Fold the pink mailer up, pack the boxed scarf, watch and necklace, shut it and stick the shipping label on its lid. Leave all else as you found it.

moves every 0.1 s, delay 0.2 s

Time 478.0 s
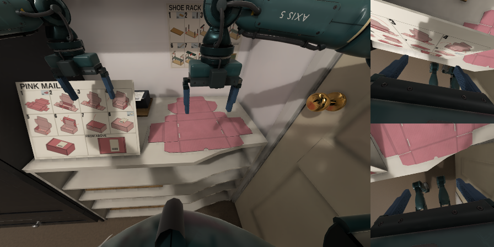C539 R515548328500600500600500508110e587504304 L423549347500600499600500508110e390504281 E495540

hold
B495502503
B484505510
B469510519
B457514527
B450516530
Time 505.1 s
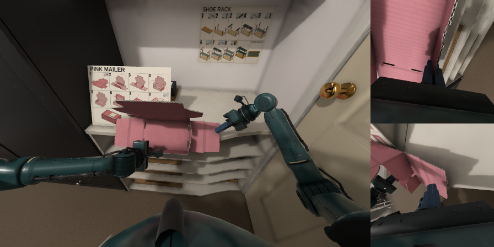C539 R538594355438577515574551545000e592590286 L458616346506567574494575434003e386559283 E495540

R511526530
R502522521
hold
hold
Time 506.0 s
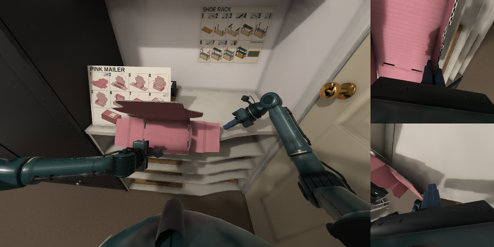C539 R548601366438577516574551545000e594586289 L458616346506567574494575434003e386559283 E495540

R469496483500499499500
R485494465
R487496455499500499500
R487499456498500499521
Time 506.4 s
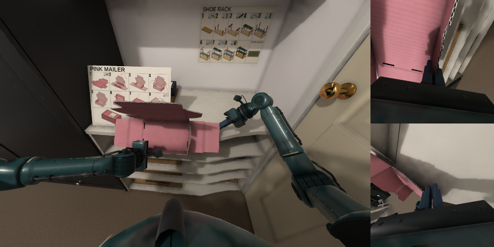C539 R539599364439577516574550545010e591588289 L457617346505567574494574433003e386559282 E495540

R486500463498499499500
R482502470498498499500
R481503474498498499500
R481501476498498500517 L501499501500499499500
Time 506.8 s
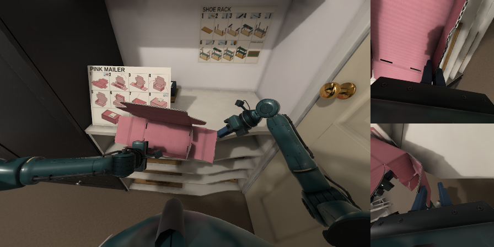C539 R534596347440578516575549544032e595593280 L457617346505567574492574433005e386558283 E495540

R472502476499499500500 L501500501
R462502478501501501521e482513497
R458502485503502502500e477514498
R461503495504502502506
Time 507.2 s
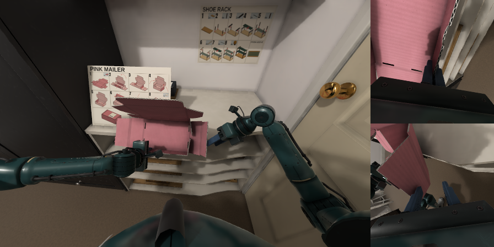C539 R524597336440579514575549544052e592596278 L458617346506567574493574434003e386559283 E495540

R470504502504503501500
R479505506504504501500
R483505507504505500500
R484506508504506499500
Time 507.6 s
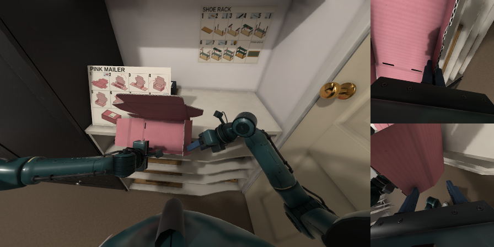C539 R508598333439577520576549544066e583601278 L458617346506567574494575434003e386559283 E495540

R485508515505510496500
R487511520505513493500
R492508515504509494500
hold
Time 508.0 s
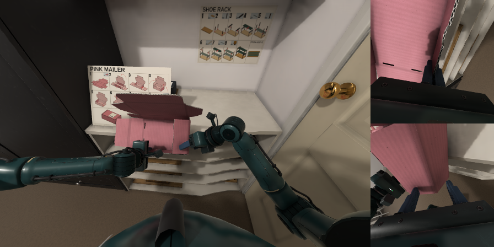C539 R501601337444576532581544538066e578602279 L457617346506567574495575434003e386559283 E495540

hold
hold
R500503511503508495500
R501504520506515490491
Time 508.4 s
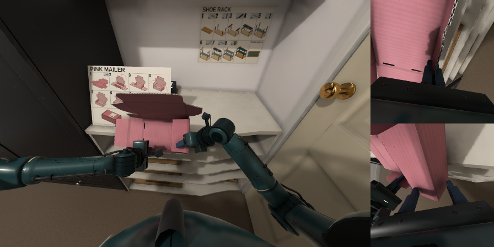C539 R499603341450578539586539533066e575602280 L457616346505567574495575434003e386559283 E495540

R503504522508518488500
R507505519508518487484
R508502513508517486500
R508499509507517486480
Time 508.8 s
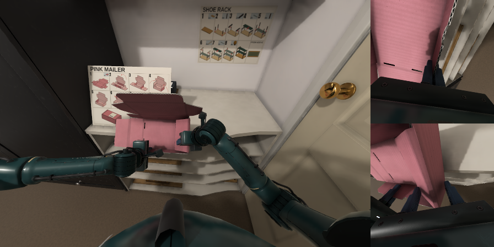C539 R499604346467579551594526521058e570602283 L458616346506566575495575434003e386559283 E495540

R509498505504516486500
R510498503501514487461
R508497501500509492500
R506496500
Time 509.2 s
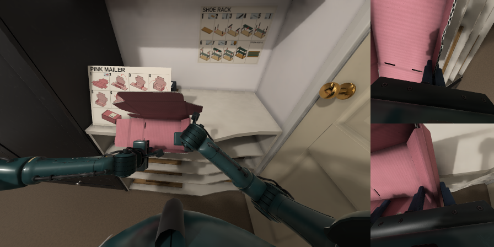C539 R501604349495578563600506501035e562600287 L459616346506566575496575434003e386559283 E495540

R505497500
hold
hold
hold
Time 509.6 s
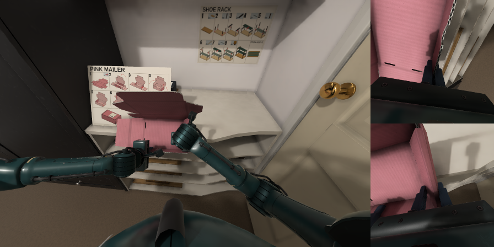C539 R502603349505578563600499494027e559599289 L459616346508566575496575434003e386559283 E495540

hold
hold
hold
R501499502500501501512
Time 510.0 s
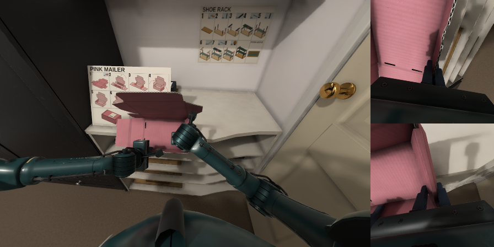C539 R503603349505578563600498493023e559599289 L459616346508566575496575434003e386559283 E495540

R499500502
R499501503
R498502503500500500466
R500501501
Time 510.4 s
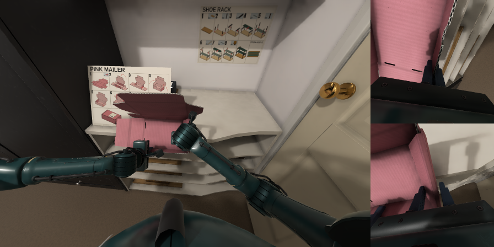C539 R502603349505578563600499493035e559599289 L458616346507566575495575434003e386559283 E495540

R503500499
R503499499
R503498499
hold
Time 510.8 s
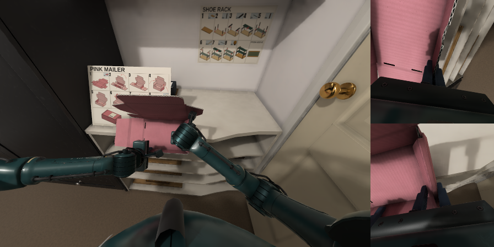C539 R502603349505577563600499493022e559599289 L458616346507566575495575434003e386559283 E495540

R501499499
hold
hold
hold
